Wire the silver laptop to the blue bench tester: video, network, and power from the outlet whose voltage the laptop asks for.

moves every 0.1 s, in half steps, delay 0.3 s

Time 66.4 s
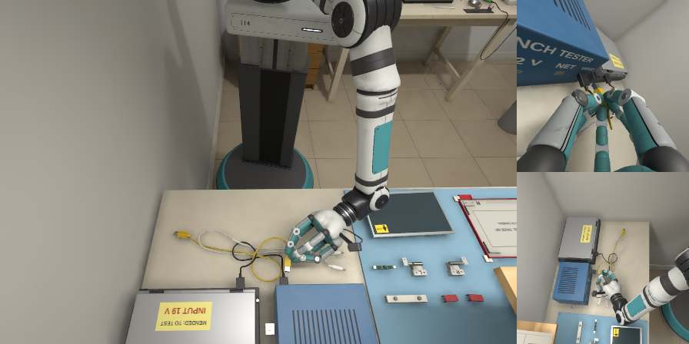C556 R525663295421524444442498581008t500491645i512496646m510509647r490510646l488496646e550560377

hold
hold
R498502494497494499500
R498506490497490499500
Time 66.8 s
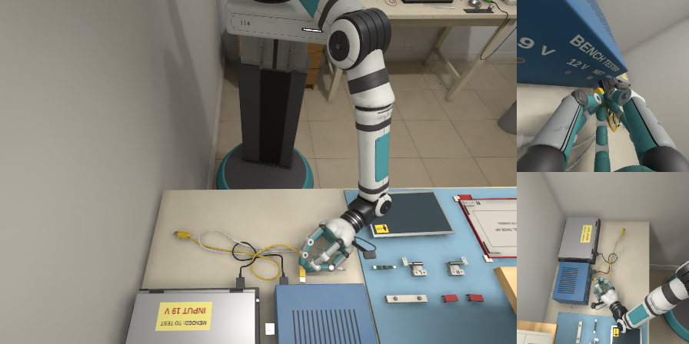C556 R531667290424518438436493576008t500491645i512497646m510509647r490510646l488496647e551571379

R497504492
hold
hold
hold
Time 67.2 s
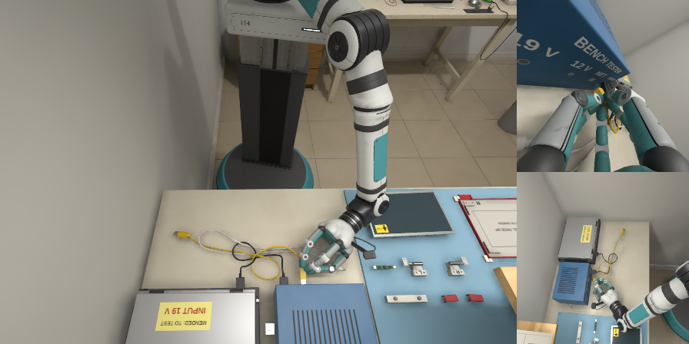C556 R532668289426518435433494574008t500491645i512497646m510509647r490510646l488496647e550572379

R500496500
R501496496
R500496494
R498496494
R498496494
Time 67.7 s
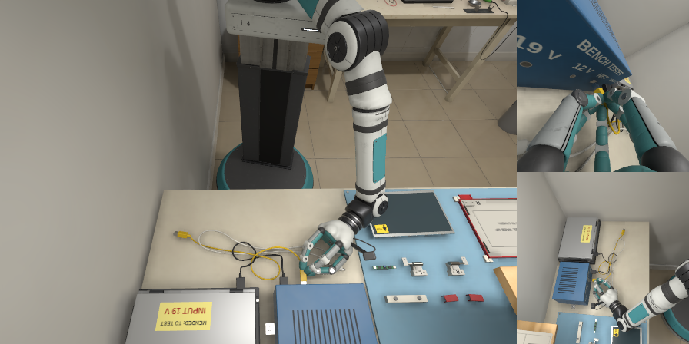C556 R532668288427518434433494574008t500491645i512497646m510509647r490510646l488496647e550572379

R500498494
hold
hold
Rt500497502i500499501m496500500r503499500l501499500
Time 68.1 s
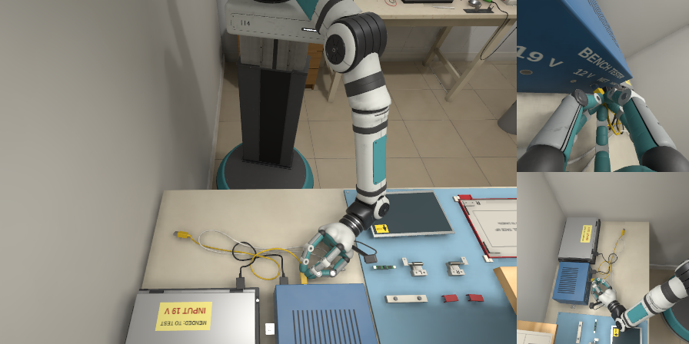C556 R532668286427518435433494574008t500491645i512497646m510509647r491510647l488497646e550573379

Ri499499501
Ri499499501m495499499r504498499
Rm494498498r505496498
R499498503i499500499m494497498r506495498
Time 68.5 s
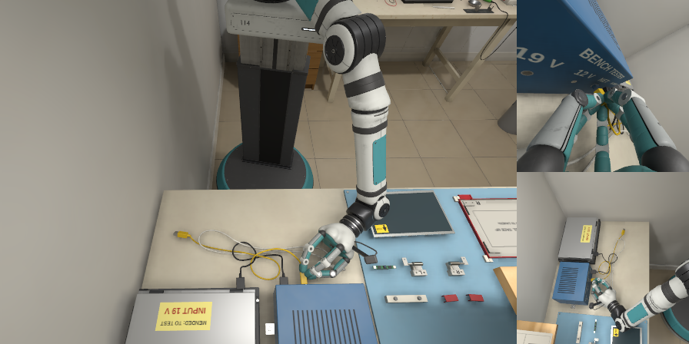C556 R532668286427518435433494574011t500490646i512497647m510511648r490512648l488497647e549574379

Rr507495497
R498496501500500500500m493497497r507495497
R498496501m493497497r507495496
Rr508495496
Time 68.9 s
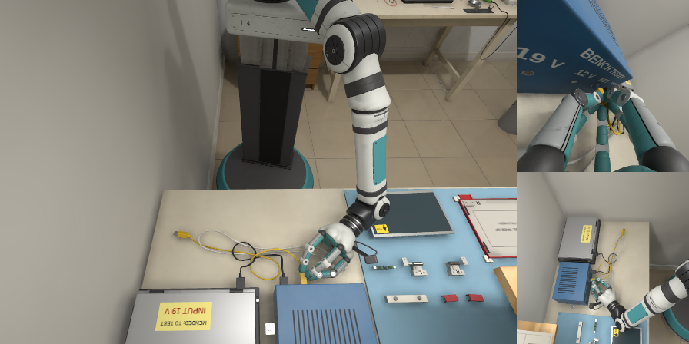C556 R532668286427518435433494574011t500489647i512496647m509511648r490511649l488496647e550574379

Rm492497496r508495495
Rr509495495
Rm491497496r509494495
Rm491497496r510495495
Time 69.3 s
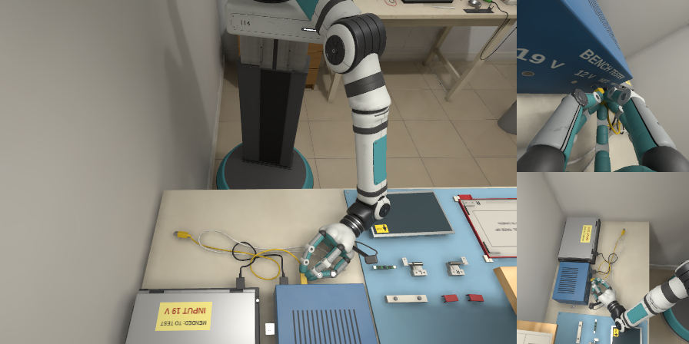C556 R532668286426518435433494574010t500489647i513496647m509510648r490511648l488496647e550574379

R498498501t500502500i497501500m494498498r506496497
R499500498t500505500i494502500m497499499r504498499
R499502496t500505500r503498499
R499504492t500506499i495501499
R498506490t500507499i498500498
